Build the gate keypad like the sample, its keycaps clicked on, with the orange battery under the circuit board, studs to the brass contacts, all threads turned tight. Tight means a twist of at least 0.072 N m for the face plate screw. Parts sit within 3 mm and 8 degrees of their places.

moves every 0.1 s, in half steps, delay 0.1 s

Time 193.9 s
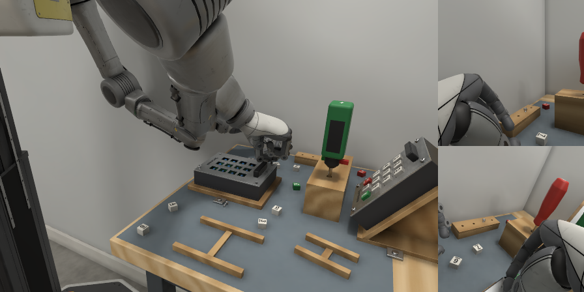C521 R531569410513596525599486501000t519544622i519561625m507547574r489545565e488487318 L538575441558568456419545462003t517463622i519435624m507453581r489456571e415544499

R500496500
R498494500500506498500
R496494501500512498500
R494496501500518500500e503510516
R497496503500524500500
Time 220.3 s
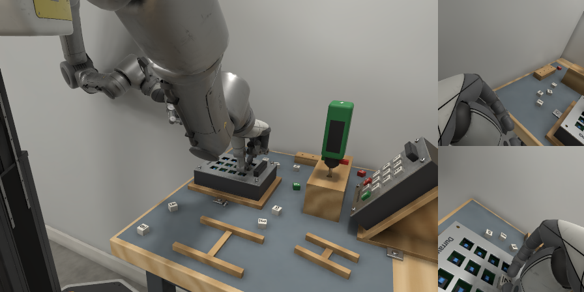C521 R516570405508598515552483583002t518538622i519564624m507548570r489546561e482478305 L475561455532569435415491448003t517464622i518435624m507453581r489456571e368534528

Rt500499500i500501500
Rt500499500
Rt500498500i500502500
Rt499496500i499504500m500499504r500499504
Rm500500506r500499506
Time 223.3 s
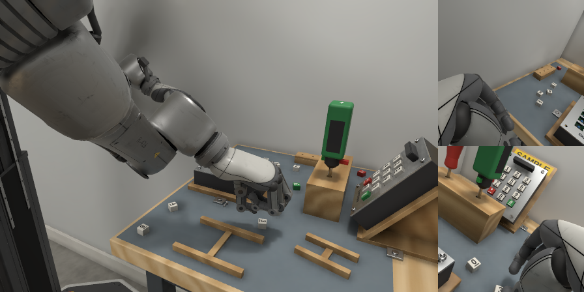C521 R520577367520597512595484472008t517533622i518569624m507547580r489543571e465490294 L475560455532569435415491448003t517464622i518435624m507453581r489456571e368534528

R498526500
R498514500
hold
hold
Rt500502500i500498500
Rt501505500i501495500
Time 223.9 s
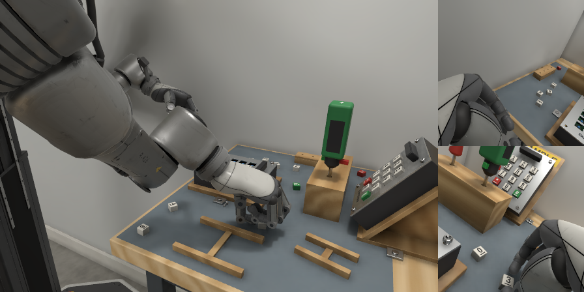C521 R520583367519597513595485473008t517533622i518569624m507547580r489543571e464493295 L475560455532569435415491448003t517464622i518435624m507453581r489456571e368534528

hold
Rt501505500i501495500
Rt500501500i500499500
Rt500503499i500496498m500500499r500500499
R498496500t500504498i500495497m500500496r500500497
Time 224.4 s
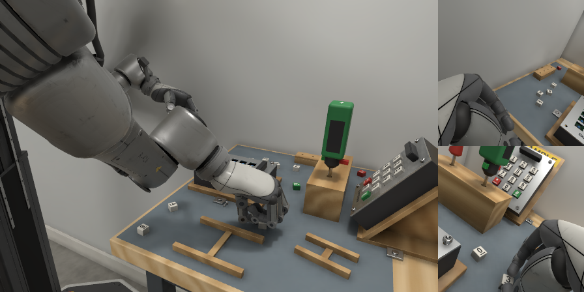C521 R520583367519597513595485473002t518538623i519565624m507547580r489543571e464493295 L475560455532569435415491448003t517464622i518435624m507453581r489456571e368534528

R498484502
R496466509498504500500t500505498i501495498m500500496r500500497e513486501
R492446528497512503500m500500497r500500497e526488515
R487436550495518507500m500500497r500500497e538500533
R480438576492526512500t500505499m500500497r500500497e551524562
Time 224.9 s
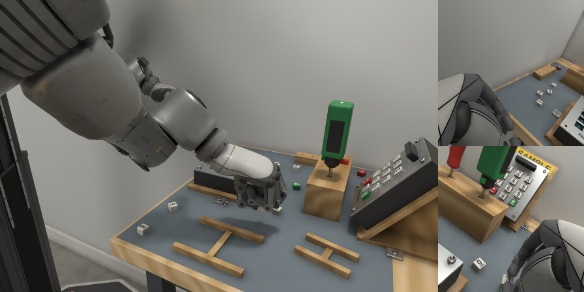C521 R519573373518598510593487466001t518538622i519564624m507547574r489544566e469491298 L475560455533569435415491448003t517464622i518435624m507453581r489456571e368534528

R476448595491530514500e559544591
R473464602491528514500t500505499m500500497r500501498e557554608
R474482596493526514500e545554609
R479500570494518510500e528544588
R485512544497510505500t500505498m500501499r500501498e513530557
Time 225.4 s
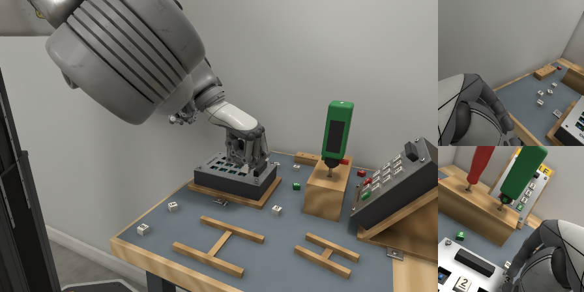C521 R513565394508600502584494446001t518538622i519564624m507547571r489544563e479502318 L475561455532569435415491448003t517464622i518435624m507453581r489456571e368534528

R492512520498504502500
hold
R498498498
R498498498
hold
R498502498505500497500
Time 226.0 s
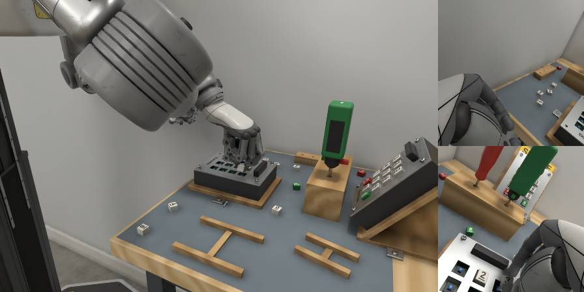C521 R512567398506600501583495444001t518538622i519564624m507548570r489545562e481506326 L475560455532569435415491448003t517464622i518435624m507453581r489456571e368534528

R498504498511500493500
R495506497513500493500
R495506497511498493500
R498506498507498496500
R498504500
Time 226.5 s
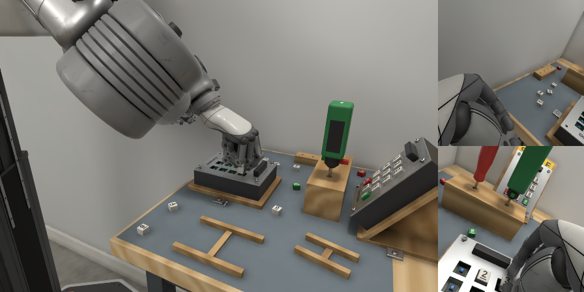C521 R512569398511599508583496444002t518538622i519564624m507548570r489545562e478507322 L475560455532569435415491448003t517464622i519435624m507453581r489456571e368534528

R498504500
hold
R502500500
R504498501502500498500
R500500500504500489500
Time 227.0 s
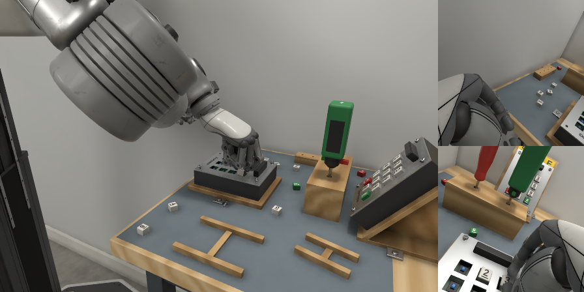C521 R512570398511599510583496444002t518538622i519564624m507548570r489545562e477507321 L475560455532569435415491448003t517464622i518435624m507453581r489456571e368534528

R494502499504500483500
R491504498505500478500e486510493
R491504496508498480500e486508493
R493502497505498487500e490506494
hold
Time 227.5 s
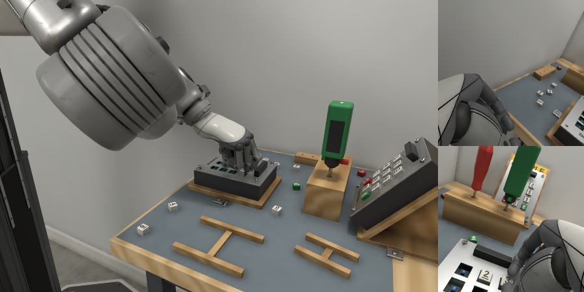C521 R512570398526595515582486445002t518538622i519564624m507548570r489545562e474509320 L475561455532569435415491448003t517464622i518435624m507453581r489456571e368534528

hold
hold
hold
Rt500503499i500498499
Rt500499500i500499500
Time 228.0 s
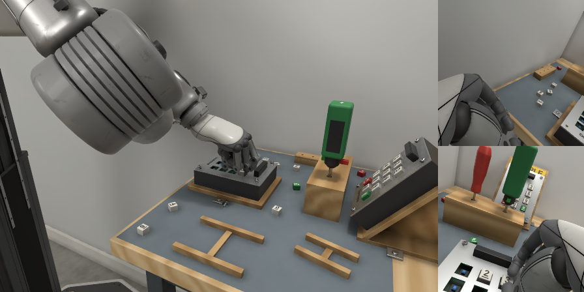C521 R512571398527595515582485445002t518538622i519564624m507548570r489545562e474510320 L475560455532569435415491448003t517464622i518435624m507453581r489456571e368534528

Ri500501500
hold
Rt500498500i500502500
Rt499496500i499504500m500499504r500499504
Rm500500506r500499506
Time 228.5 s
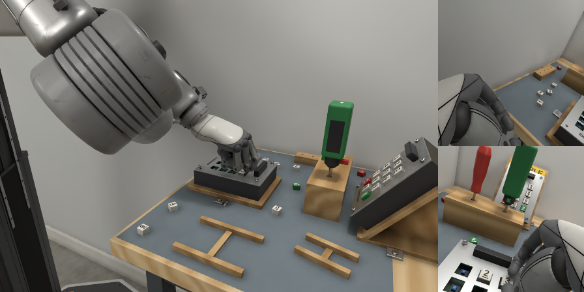C521 R512571398527595515582485445004t517537622i519565624m507548570r489545562e474510320 L475560455532569435415491448003t517464622i518435624m507453581r489456571e368534528

Rm500499508r500498507
Rm500500506r500499506
hold
R496488499m500500502
R491472496498496502500r500500501
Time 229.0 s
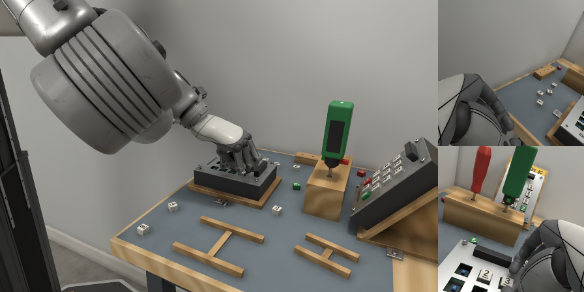C521 R512570398527595515582485445008t517534622i518569624m507547579r489543571e474510320 L475560455532569435415491448003t517464622i518435624m507453581r489456571e368534528

R472466486497482507500
R445472473497462515500m500501501e498442437
R428484463494448520500e493426422
R426494463491442523500e489424425
R427506465487438523500e488426437
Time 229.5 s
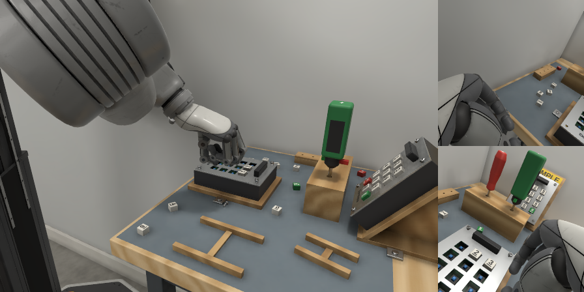C521 R499564392512598517596493472008t517533622i518569624m507547580r489543571e473499308 L475560455532569435415491448003t517464622i518435624m507453581r489456571e368534528

R430514469484438522500e491432451
R430522470482440520500
R430530472482442518500
R441538476485450516500
R460542484488464511500
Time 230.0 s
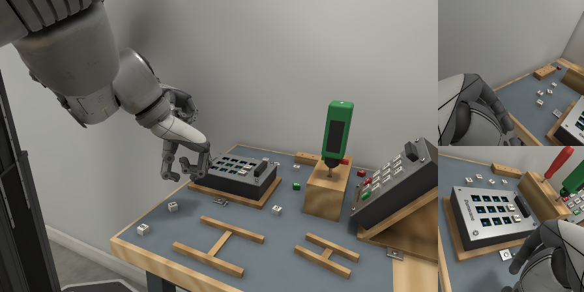C521 R480570384489599500596511526009t517533622i518569624m507547580r489543571e471485296 L475560455532569435415491448003t517464622i518435624m507453581r489456571e368534528

R477534491493480506500e507498505
Re505498503
R498504500
hold
hold
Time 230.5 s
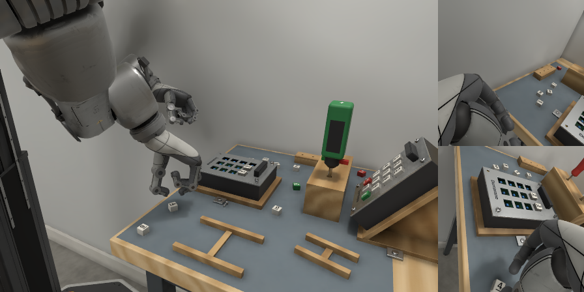C521 R476576382486599494592515537009t517533622i518569624m507547580r489543571e471484296 L475561455532569435415491448003t517464622i518435624m507453581r489456571e368534528

R498510500500498500500
R498524498
R498530500
R498526500
R498514500
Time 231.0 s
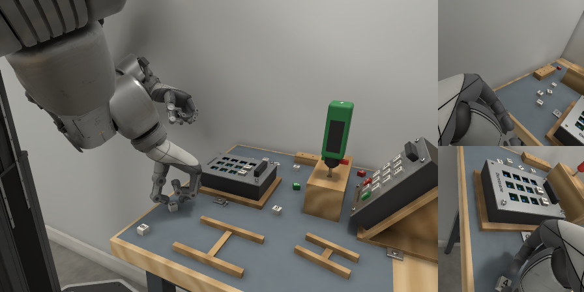C521 R476581382485599494591516538009t517533622i518569624m507547580r489543571e470487297 L475560455532569435415491448003t517464622i518435624m507453581r489456571e368534528

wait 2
Rt500502500i500498500
Rt501505500i501495500
Rt501505500i501495500
Rt501505500i501495500
Rt500502500i500495500
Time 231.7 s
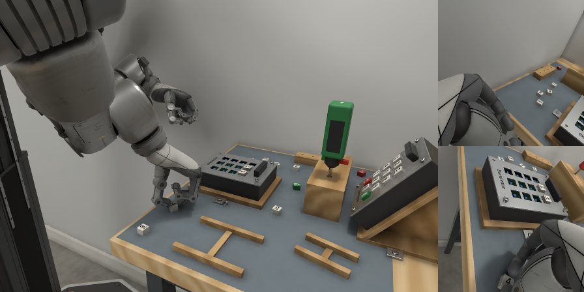C521 R476583382486599494591515538003t517537622i519565624m507547580r489543571e470488297 L475560455532569435415491448003t517464622i518435624m507453581r489456571e368534528

R498500500t500503499i500497499
Rt501505498i501495497m500500497r500500497
hold
R498498500t501507498i501495498m500500496r500500497
R500484500498502500500t501507498m500500497r500500497
R503468505498508500500e515484505
